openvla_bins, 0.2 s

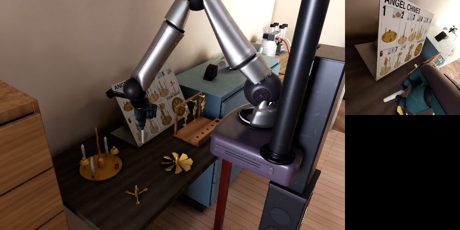R -118 41 1105, -1 87 49, 20 -48 86, 0, tips 15 36 124, 16 57 125, 7 45 63, -10 43 56, -22 42 51. Base. Camera 740, 2 -87 -49

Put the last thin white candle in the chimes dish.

96 152 115 128 123 126 0 128 128 128 128 128 128 128 128 128 128 128 128 128 128 128 128 128 128
